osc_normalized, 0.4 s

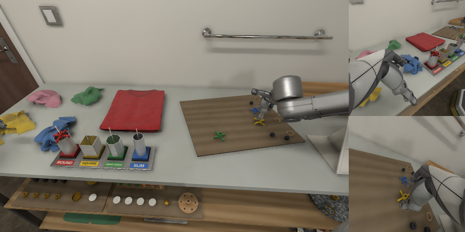R 591 -544 73, 9 1 -100, 75 -66 6, 30, tips 13 19 134, 16 82 135, 7 47 80, -11 44 71. L 640 489 147, -26 -42 -87, -85 53 0, 104, tips 9 10 133, 25 -112 135, 7 -113 135, -11 -113 131. Base. Head -15 40. Camera 137 -22 536, 74 -20 -64, -26 -97 0

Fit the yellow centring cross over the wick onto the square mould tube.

[-0.008, -0.114, -0.023, 0.003, -0.009, -0.018, 0.42, 0.000, 0.000, 0.000, 0.000, 0.000, 0.000, 0.000, 0.000, 0.000, 0.000, 0.000, 0.000, 0.000, 0.000, 0.000, 0.000, 0.000, 0.000, -1.00, 0.000, 0.000, 0.000, 0.000, 0.000, 0.000, 0.000, 0.000, 0.000, 0.000, 0.000, 0.000, 0.000, 0.000, 0.000, 0.000, 0.000]
